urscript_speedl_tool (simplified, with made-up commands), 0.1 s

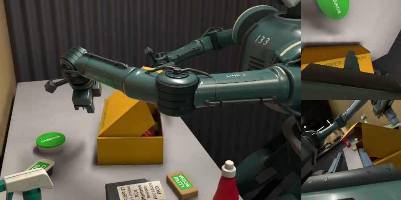R 39 433 1116, 0 -1 -100, -94 33 0, 50. L -176 460 981, 5 86 50, 0 -50 86, 0. Base. Camera 577, 0 40 92, 100 0 0

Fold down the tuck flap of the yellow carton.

right: speedl(in_tool([-0.002, -0.004, -0.096, 0.00, 0.00, 0.00]), a=5)
right: rq_move(116)
left: speedl(in_tool([0.000, 0.000, 0.000, 0.00, 0.00, 0.00]), a=5)
left: rq_move(255)
set_base([0.000, 0.000, 0.00])
